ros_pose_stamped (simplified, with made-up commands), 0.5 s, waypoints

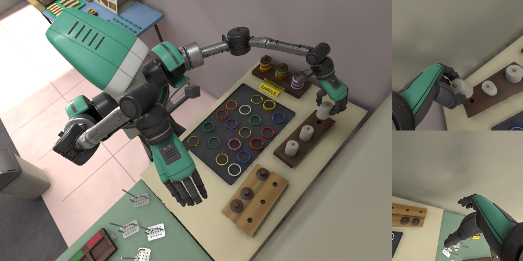R 586 -17 472, 0 0 -100, 99 -17 0, 96, tips 15 -12 123, 21 106 124, 4 106 125, -13 107 122, -28 104 102. L 592 557 194, 0 0 -100, -100 -6 0, 39, tips 16 -21 124, 22 -75 126, 4 -74 125, -12 -68 122, -28 -88 110. Base. Camera 799 -31 985, -51 16 -85, 58 79 -20
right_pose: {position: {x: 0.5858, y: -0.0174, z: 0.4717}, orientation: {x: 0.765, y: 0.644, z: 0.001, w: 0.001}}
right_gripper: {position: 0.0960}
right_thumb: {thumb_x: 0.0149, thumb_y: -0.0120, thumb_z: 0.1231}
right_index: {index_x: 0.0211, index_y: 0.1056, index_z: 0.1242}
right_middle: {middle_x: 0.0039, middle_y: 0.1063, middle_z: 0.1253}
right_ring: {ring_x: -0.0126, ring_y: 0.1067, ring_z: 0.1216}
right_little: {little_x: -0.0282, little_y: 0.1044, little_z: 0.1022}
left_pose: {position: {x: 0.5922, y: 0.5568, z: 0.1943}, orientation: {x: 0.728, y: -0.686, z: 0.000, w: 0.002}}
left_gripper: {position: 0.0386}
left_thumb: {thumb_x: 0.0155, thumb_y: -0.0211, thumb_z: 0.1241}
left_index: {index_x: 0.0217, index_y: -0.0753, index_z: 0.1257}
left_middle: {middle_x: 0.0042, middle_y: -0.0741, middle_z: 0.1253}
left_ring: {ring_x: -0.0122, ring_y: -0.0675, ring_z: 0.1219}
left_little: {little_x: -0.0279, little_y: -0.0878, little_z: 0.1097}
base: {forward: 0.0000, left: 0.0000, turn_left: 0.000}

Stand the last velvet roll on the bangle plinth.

right_pose: {position: {x: 0.5865, y: -0.0175, z: 0.4716}, orientation: {x: 0.763, y: 0.646, z: 0.000, w: -0.002}}
left_pose: {position: {x: 0.5835, y: 0.5941, z: 0.1235}, orientation: {x: 0.730, y: -0.684, z: -0.001, w: 0.002}}
left_gripper: {position: 0.0240}
left_thumb: {thumb_x: 0.0181, thumb_y: -0.0489, thumb_z: 0.1155}
left_index: {index_x: 0.0202, index_y: -0.0569, index_z: 0.1214}
left_middle: {middle_x: 0.0047, middle_y: -0.0628, middle_z: 0.1221}
left_ring: {ring_x: -0.0122, ring_y: -0.0675, ring_z: 0.1220}
left_little: {little_x: -0.0280, little_y: -0.0889, little_z: 0.1097}
